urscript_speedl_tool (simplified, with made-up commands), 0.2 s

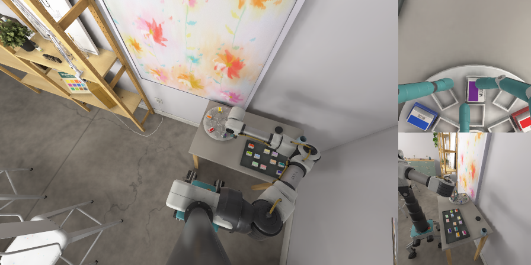R 200 1075 401, 0 100 0, -92 0 39, 35, tips 0 -24 199, 21 12 199, -21 12 199. Base. Camera 1128, 0 93 36, 100 0 0

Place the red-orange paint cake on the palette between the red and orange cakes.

speedl(in_tool([0.005, -0.224, -0.002, 0.00, -0.01, -0.01]), a=5)
rq_move(204)
set_thumb([0.000, 0.000, 0.000])
set_index([0.000, 0.000, 0.000])
set_middle([0.000, 0.000, 0.000])
set_base([0.000, 0.000, 0.00])
